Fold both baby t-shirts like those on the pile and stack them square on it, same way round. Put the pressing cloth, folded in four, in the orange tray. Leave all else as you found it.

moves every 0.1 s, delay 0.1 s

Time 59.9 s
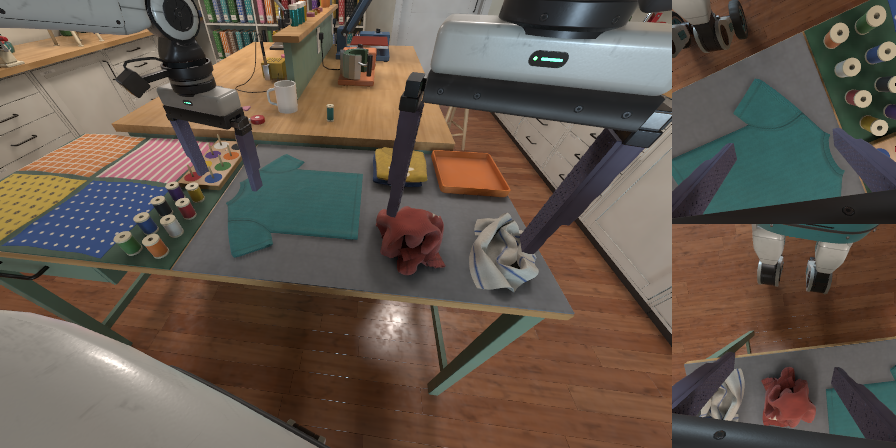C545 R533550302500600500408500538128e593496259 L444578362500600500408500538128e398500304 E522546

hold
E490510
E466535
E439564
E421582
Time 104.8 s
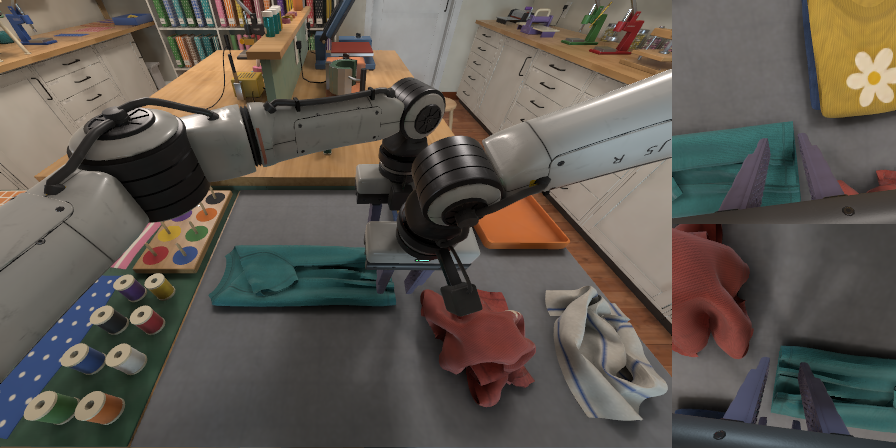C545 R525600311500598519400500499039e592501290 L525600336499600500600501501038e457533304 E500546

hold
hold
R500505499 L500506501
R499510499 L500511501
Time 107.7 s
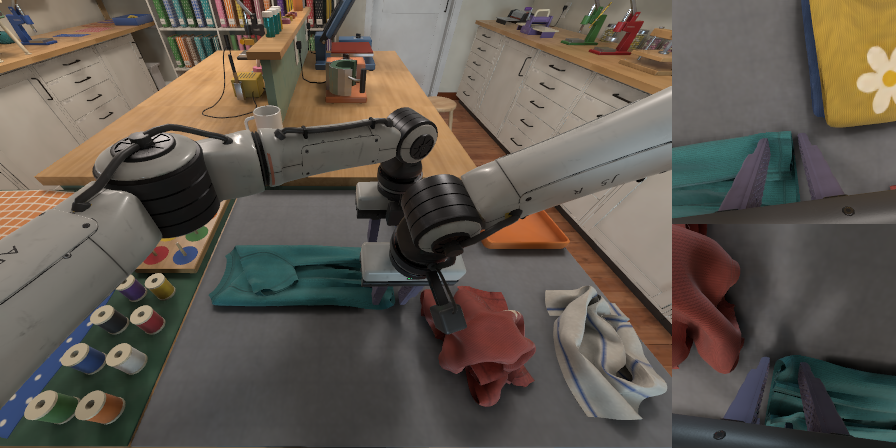C545 R524609311499598519400500498038e589505293 L525609337500600500600500501038e457538305 E500546

R498503501500501500492 L498503500500500500492
R497503500 L497503500
R499503500500500499494 L498502500500500499495
R498503501 L498503500
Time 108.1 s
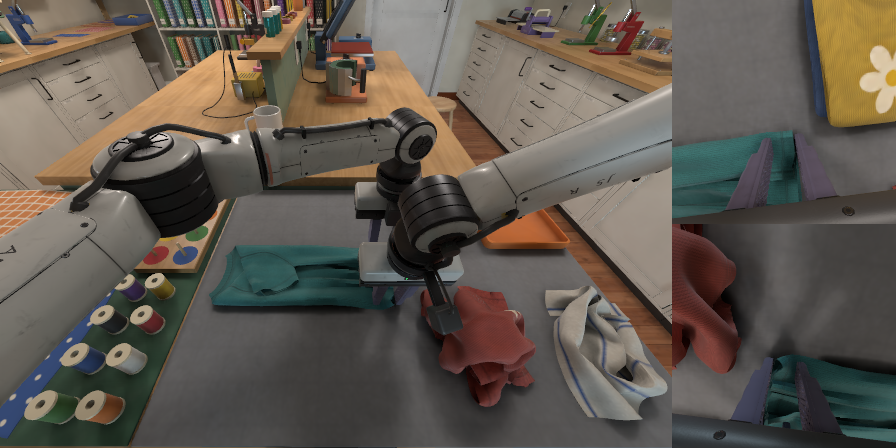C545 R523609311499598519400499499025e588505294 L524609337499600501600501501025e456538305 E500546

R499503500500500499496 L498503500500500500496
R498503500 L498503500
R499503500500500500496 L498504500499500499496
R498503500 L497504500
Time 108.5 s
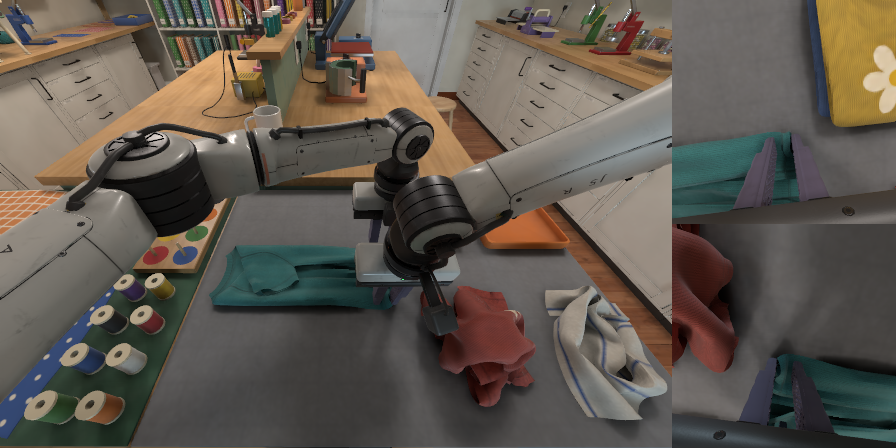C545 R522609311499598519400499499017e587505294 L523609337500600500600500501017e455538305 E500546

R499503500500500499495 L497503500500500500496
R498503500 L497503500
R498503500499500500494 L497504500500500500493
R496503500499500500494 L495504500500500500493
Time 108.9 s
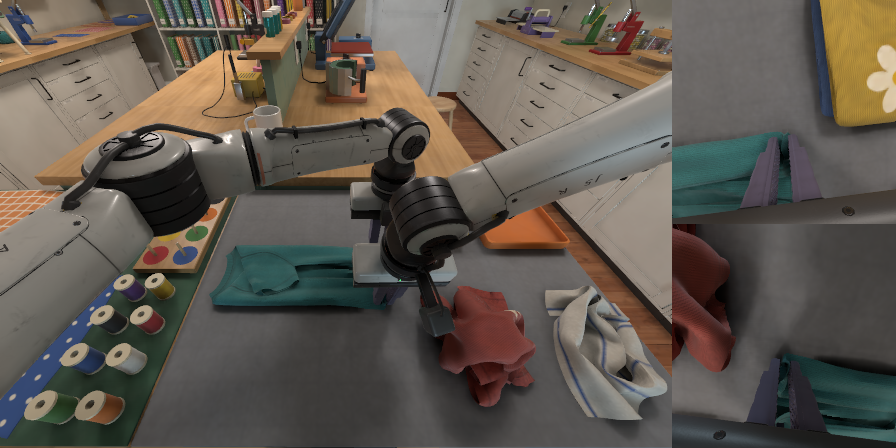C545 R521609311499598519400500498006e586505295 L522609337500600501600500501005e454538305 E500546

R497503500 L496504500
R497503500
hold
hold
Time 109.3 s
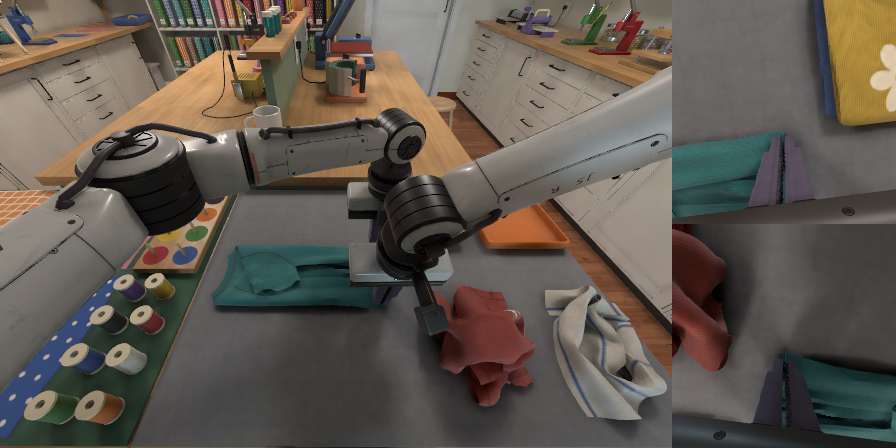C545 R520609311500598519400500499005e585505295 L521609337500600501600500501004e453539306 E500546

L497503500
hold
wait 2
R498499500500500501500 L497499500
R496494500 L496495501499500500500
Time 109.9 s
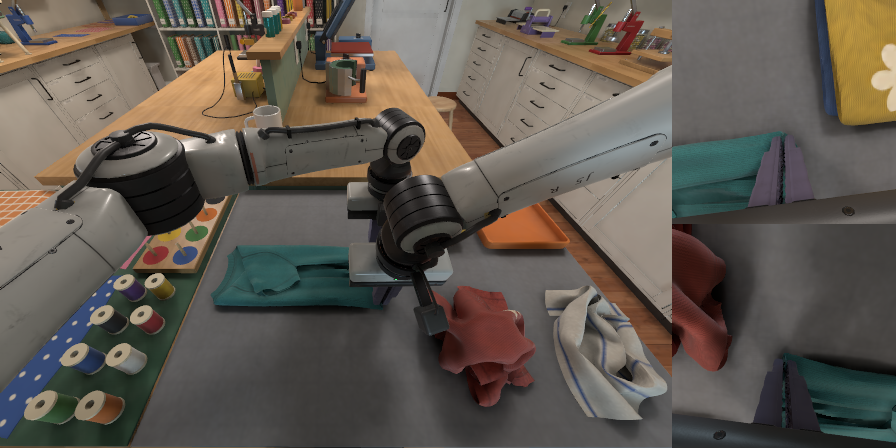C545 R520609311500598519400500499005e585504295 L521609337500600501600500501004e452538306 E500546

R495490500 L495491501
R494487499500500501500 L494487501500500499500
R493485499 L493485501
R492484500500500501500 L491484502500500498500
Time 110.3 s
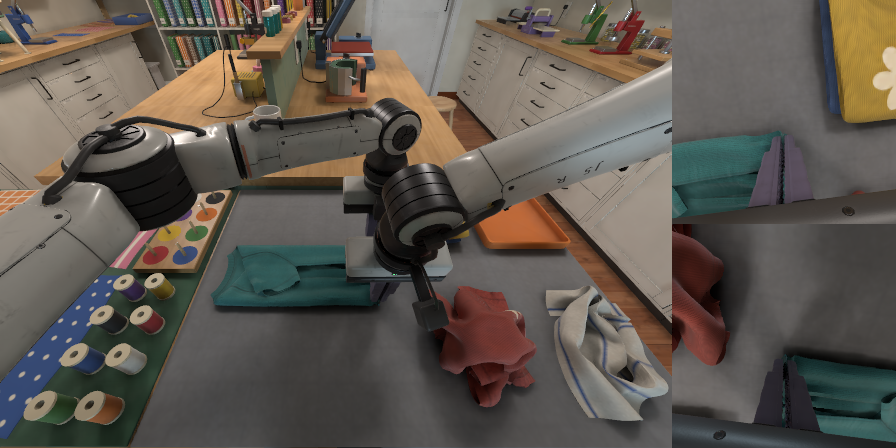C545 R518604311499598519400499499004e585502294 L519604337501600500600499501003e449536306 E500546

R489483500 L489483501500500498500
R486482499499500501500 L486481502500500498500
R484482499500500502500 L485482502500500498500
R483483500500500502500 L483484501500500498500
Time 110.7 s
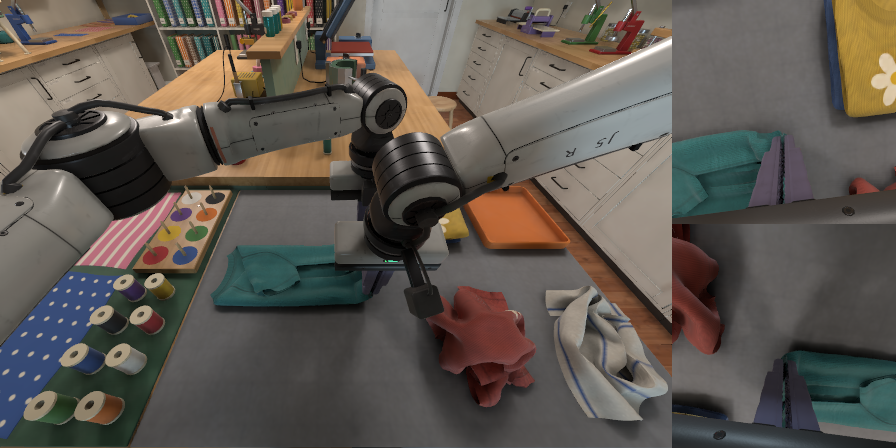C545 R513596310497598519400497499004e583499293 L513596338504600500600496501003e441533306 E500546

R482485500e488491499 L482484501
R481486499500500501500 L481485502500500498500
R480486499500499502500 L480487501e479492498
R479487499 L479488501499500498500
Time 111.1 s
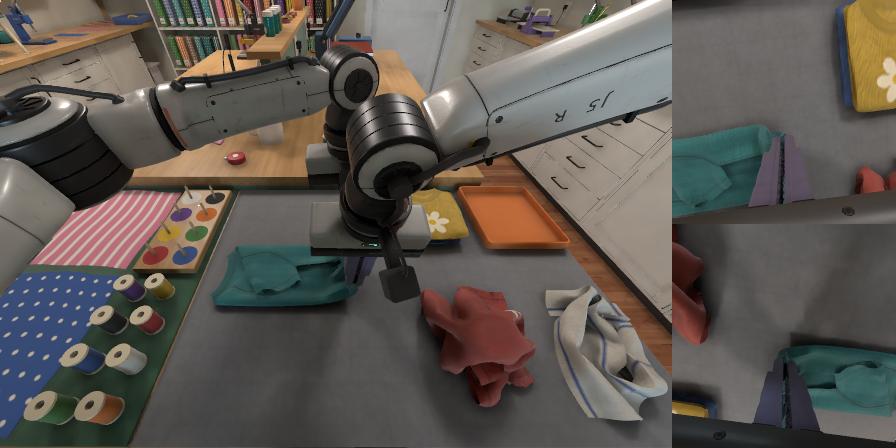C545 R505589310495598519400495499004e578496293 L505590339507600501600493501003e432530306 E500546

R478489500500500501500 L478489501
R477491500500500502500 L477490500500500498500
R477492500 L476491500500500498500
R477493500500500501500 L476493500500500498500
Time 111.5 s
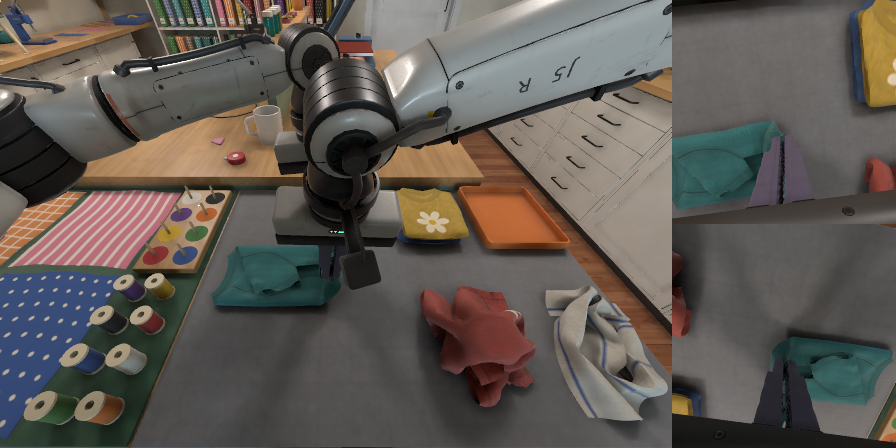C545 R495585310493598519400493498004e570495294 L495585339510599500599490501003e421529304 E500546

R476495500500500502500 L475495500
R476496499 L475497500500500499500
R475497499e479499500 L476498500499500498500e477499492
R475499500500500502500e478499500 L476499500499500498500
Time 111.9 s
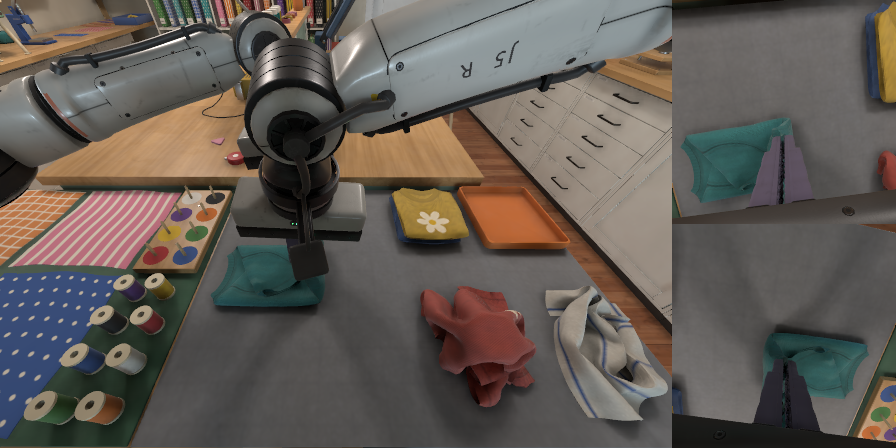C545 R484582310491598519400491498004e561495294 L484583339513599500599487501003e411529300 E500546

R476501500 L475500500500500498500
R477502500500500502500 L476502500
R476504500 L476504500500500498500
R477505500500500502500 L477505500
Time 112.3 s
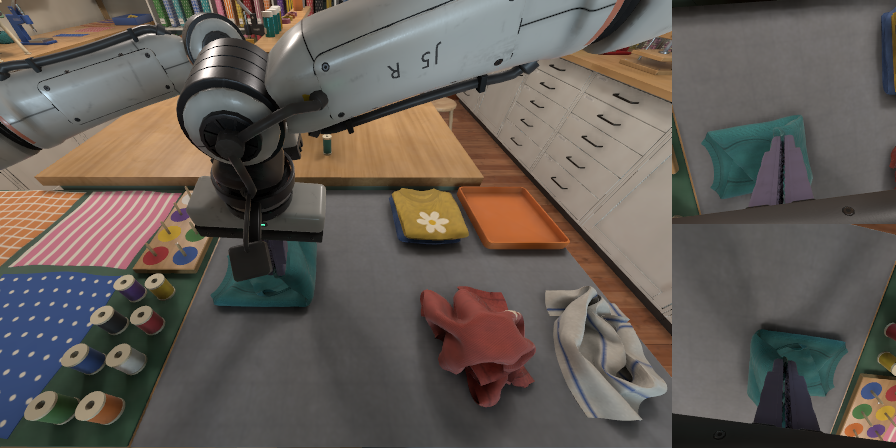C545 R474583310489598519401489498004e552497295 L474583339516599500599484501003e401531296 E500546

R478507499 L477507500500500498500
R479508500500499502500 L479508500
R479510500 L479510500500500498500
R481511500 L480511500500500498500
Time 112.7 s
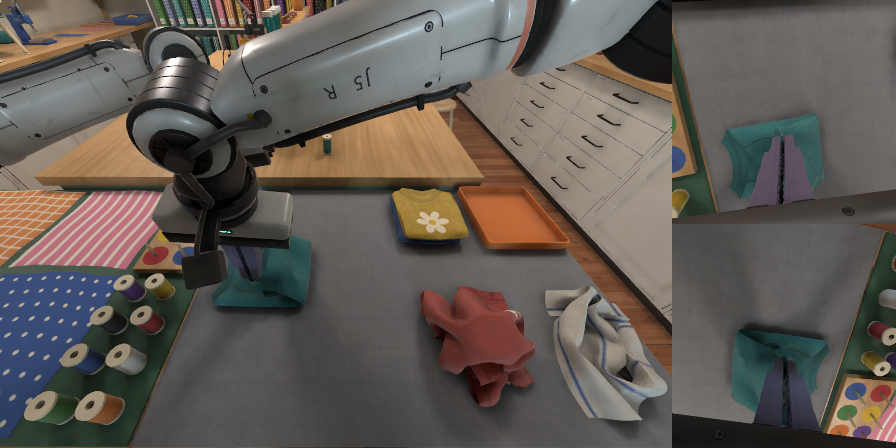C545 R464586310487597518401487498004e544501296 L464586338519598500598481501003e393534291 E500546

R482512500500500502500 L481512500500499498500
R483513500 L483513500
R484514500500500502500 L485515500500500499500
R485515500 L485516500500500498500
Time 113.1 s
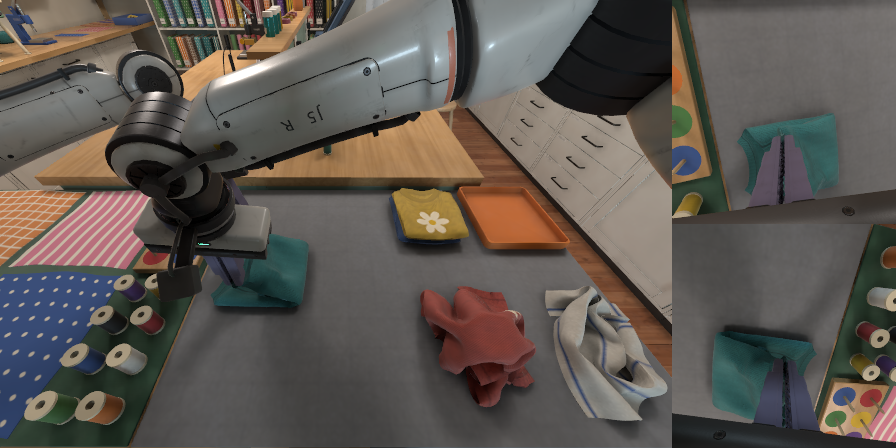C545 R456592310485597518401485498004e538505296 L456592338521598500598479501003e387538286 E500546

R488516500 L487516500500500498500
R490515500501500501500 L490514500
R492514500501500502500e496513504 L493513499500500499500
R494512499e499516506 L494512500
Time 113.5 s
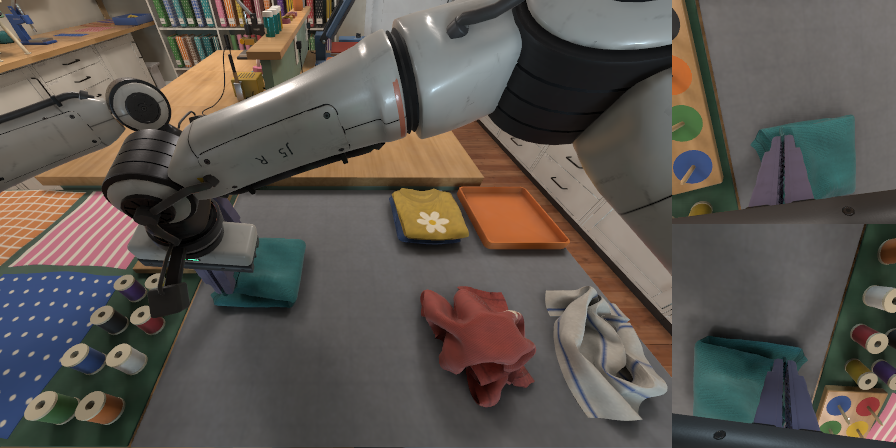C545 R451599310484597519401484498004e533510297 L451599338524597500597476501003e384541283 E500546

R496510500e499513504 L495511500500500499500
R497509500500500501500e499511503 L497509500e497501497
R498505500 L498505500
hold
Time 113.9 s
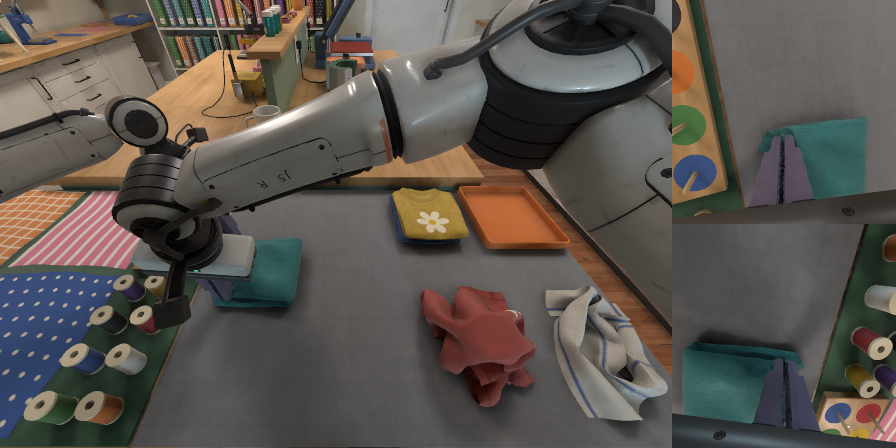C545 R449603310482597519402482497004e533515298 L449603338525597500597475501003e383542281 E500546

L500500500
hold
hold
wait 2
R500500500499500500505e501504502 L500499500500500499506
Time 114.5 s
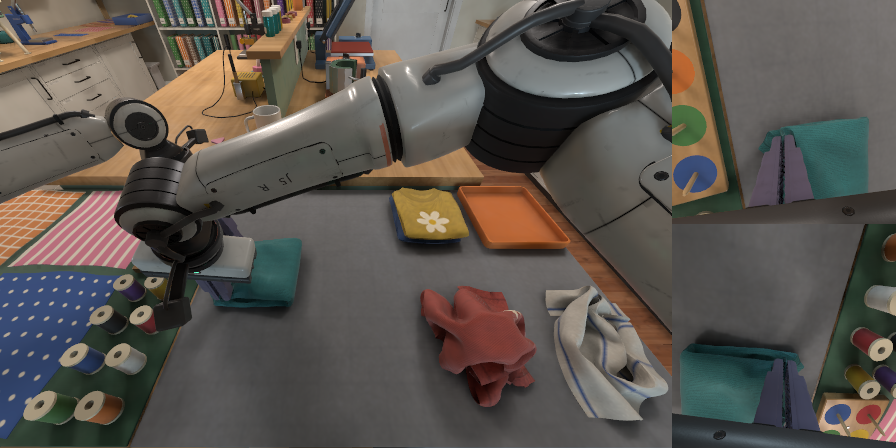C545 R449603310482597519402482497004e533515298 L449603338525597500597475501003e383542281 E500546

R499499500499500500514e501507503 L499499500500500499515
Re499505501
R498499500500500500524 L499499500500500500521
R498499500e498505501 L498498500
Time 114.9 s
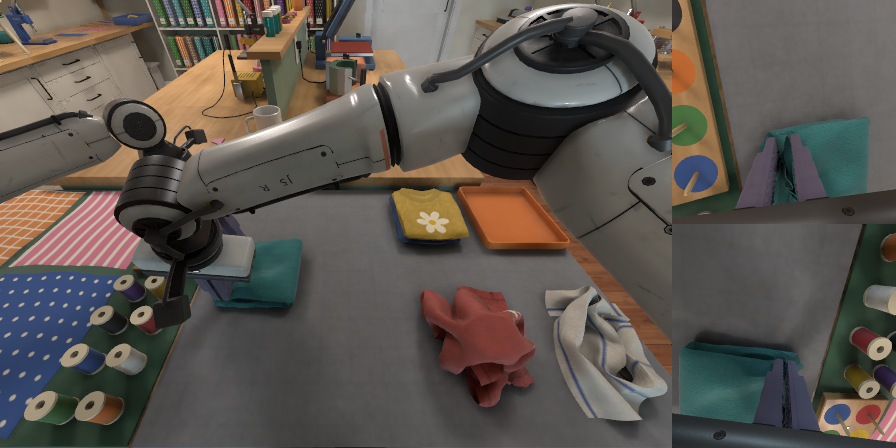C545 R449602310482597518402482498021e533517299 L448603338526597500597474501028e382542281 E500546

Re499506501 L498498500501500499500
R500500500
L500500500500500500500
hold
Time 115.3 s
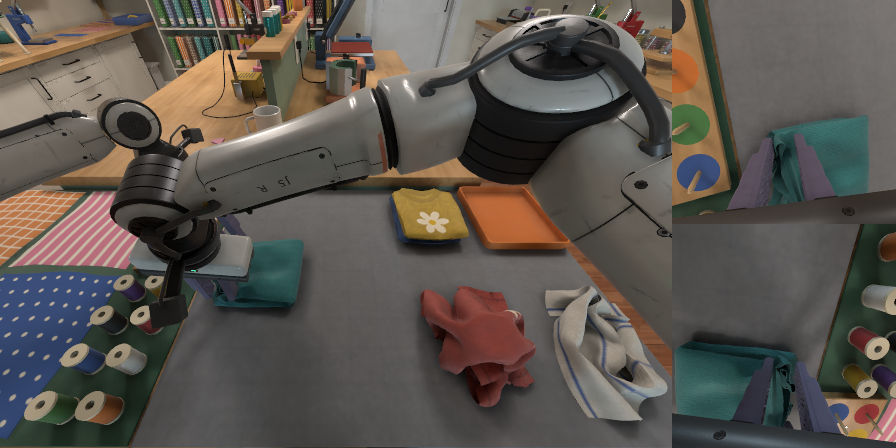C545 R448602310482597518402482498028e533518299 L448602338527596500596473501028e382542280 E500546

hold
hold
R493499500500499502500 L493500500500500503500
R485499500500499505500 L486499499500500506500
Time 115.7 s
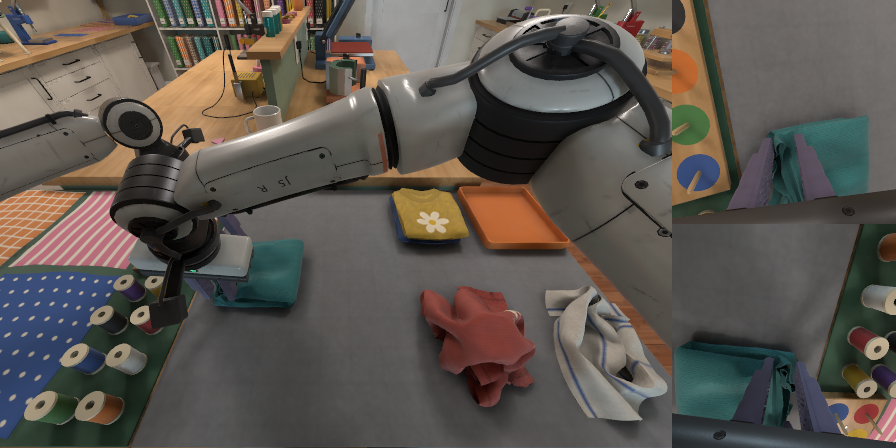C545 R447602310481596518402481497028e533518299 L447602338525597500597475501028e382542280 E500546

R482498499500499507500 L482498499500500507500
R484496500500499508500 L482496500500500508500
R490494500500499506500 L485493501500500507500
R496491500500500504500 L489489502500500505500
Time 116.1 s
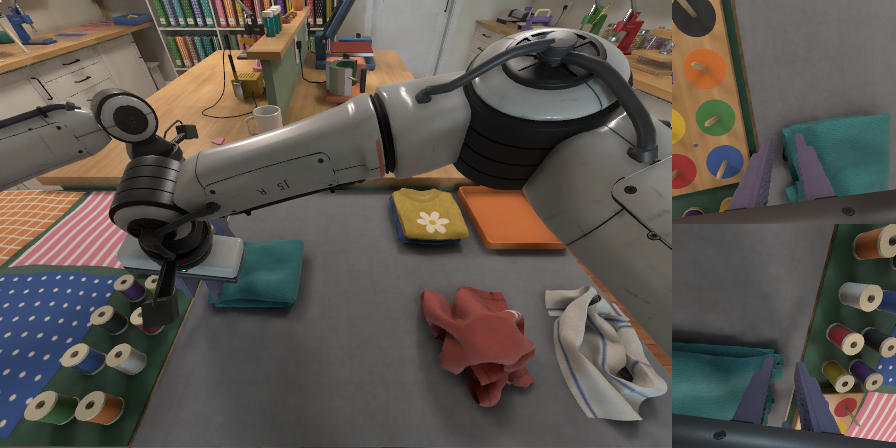C545 R441601310471594518404472496028e533519300 L440600338514599500599486501028e382539280 E500546

R498485500500500503500 L491483502500500504500
R499479500499499502500 L493477502500500503500
R500477500 L496476502499500502500
R500479500 L498479502499500502500
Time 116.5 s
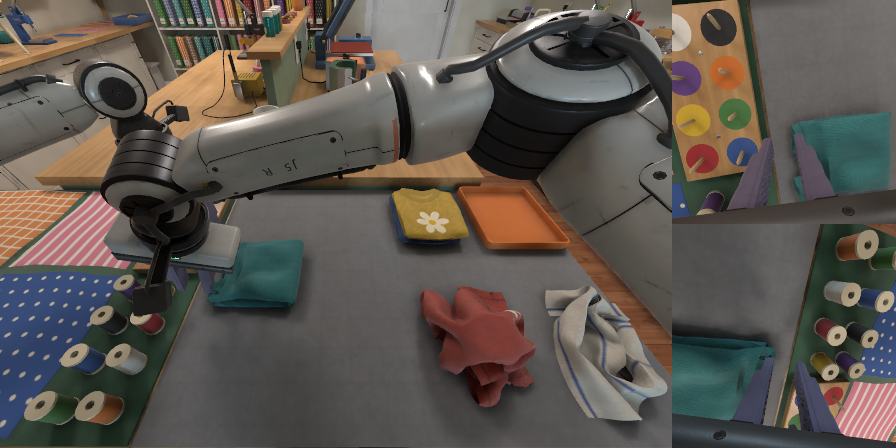C545 R440592310468593517405468495028e536516300 L436591339510600500600490501028e383536281 E500546

R500488500 L499487501
R500496500
R500500500
hold
R502500500499501500500 L500500500
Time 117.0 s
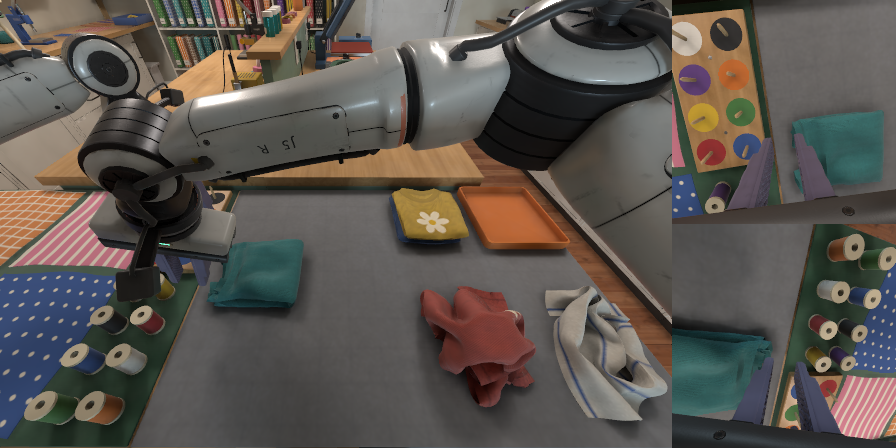C545 R440589310468593517405469495028e536515299 L436588339509600500600491501028e383534282 E500546

R507499501499503500500 L498498500
R514498501498505499500 L496496500500499500500
R520496502497507499500 L493495500500498501500
R524495502496509499503 L492494500500498501503
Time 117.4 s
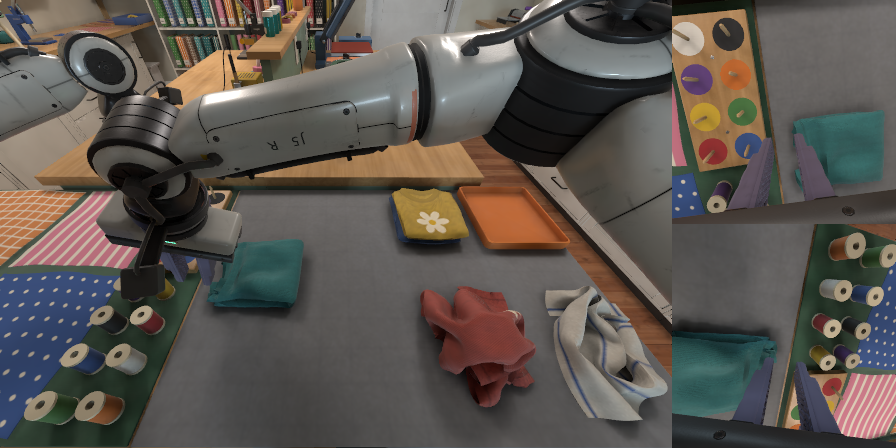C545 R445588310470594516405469501028e541513300 L435587339509600500600491502028e383534282 E500546

R528494503496510498500 L491492500500498501500
R531493503496512497505 L490491499500498501504
R533493503495514497500 L488489499500497502500e497493496
R532494504494515497507 L487489500500497502500e497493496
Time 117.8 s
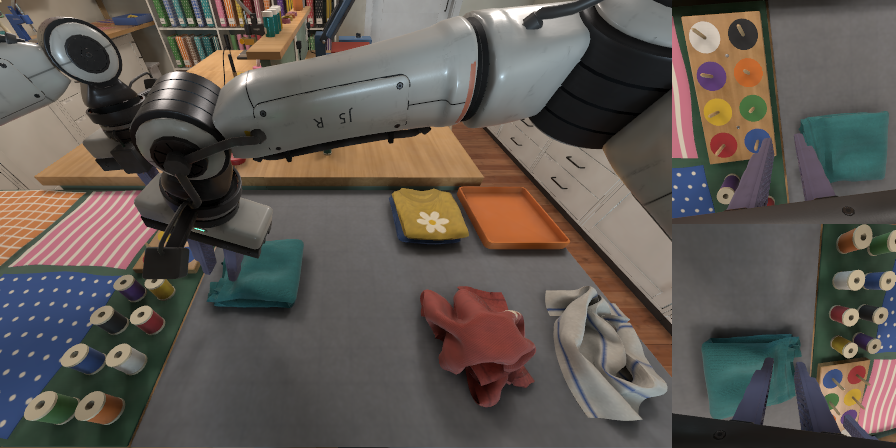C545 R457586311475596515406472519028e550510301 L431583339507600500600493505032e382532280 E500546

R528496504494516496500 L486489500500497502500e497494496
R523499505494517496500 L486489499500497501504e497495496
R517500505495518498500 L486489498500497501500e497496496
R514500506496518499500 L487489499500497502500e498496497
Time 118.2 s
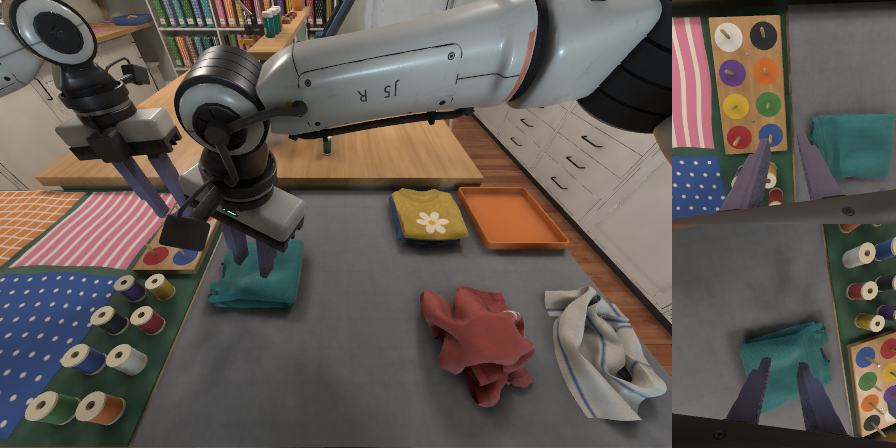C545 R469584313483598512413479545035e555508301 L425578339505600500599495510036e380530278 E500546

R512500505497518498500 L489490499500496502500e499495498
R511500505497519498500 L489492498500496502503
R510501505497519499500 L490493497500497502500
R510501505497519499503 L492494497500497502500
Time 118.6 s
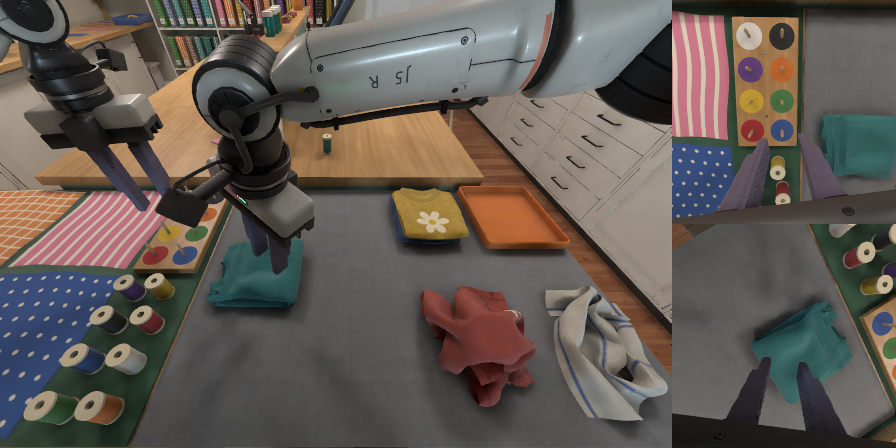C545 R474584316488599511429484568035e556506300 L420574338502600501599498516039e379528277 E500546

R510500505496518499500 L494495497500496501500
R509500504496518499500 L495496497500495501500
R508501504497519499500 L496497496500495501500
R507501504497519498500 L496498496499494500503
